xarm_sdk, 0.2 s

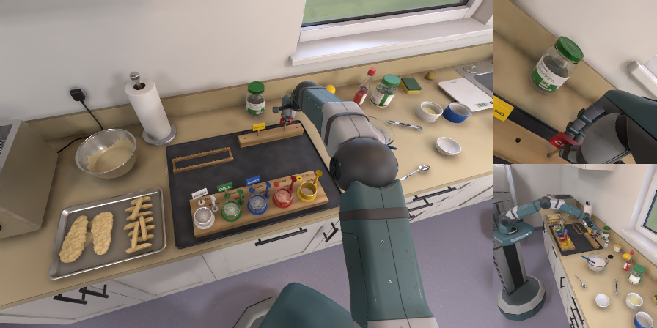R 610 531 96, 0 0 -100, 73 68 0, 2, tips 15 37 124, 24 53 125, 6 56 125. Base. Head 40 55. Camera -4 220 738, 44 37 -82, 64 -77 0
arm.set_servo_cartesian([610.0, 531.4, 95.6, 179.8, 0.0, 132.8])
arm.set_gripper_position(22)
arm.move_thumb(15.2, 37.0, 123.8)
arm.move_index(23.5, 53.1, 125.2)
arm.move_middle(6.0, 55.9, 124.7)
base.move(0.0, 0.0, 0.0)
head.move(39.9, 54.7)

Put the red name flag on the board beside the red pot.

arm.set_servo_cartesian([609.2, 531.0, 116.4, 179.8, 0.0, 132.8])
arm.set_gripper_position(0)
arm.move_thumb(17.1, 50.3, 119.1)
arm.move_index(21.8, 45.9, 122.2)
arm.move_middle(5.7, 50.4, 122.1)
base.move(-0.1, 0.0, 0.0)
